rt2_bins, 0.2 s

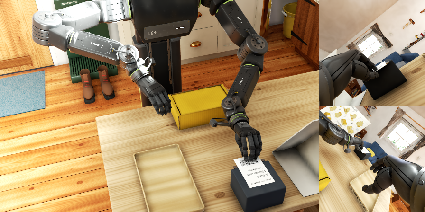R 529 -132 154, 28 14 -95, 87 38 31, 48, tips 12 9 104, 17 70 105, 3 70 105, -11 70 102, -23 72 91. L 755 70 80, 77 -14 -62, -63 0 -78, 5, tips 13 -29 105, 18 -45 106, 3 -48 105, -11 -46 103, -23 -45 92. Base. Camera 1442 -320 896, -77 15 -62, 25 97 -7

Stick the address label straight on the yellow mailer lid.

0 128 128 128 128 128 128 103 128 128 128 128 128 128 128 128 128 128 128 128 128 128 128 128 128 128 128 128 128 255 129 122 125 127 130 126 128 131 127 128 128 128 127 129 128 128 128 128
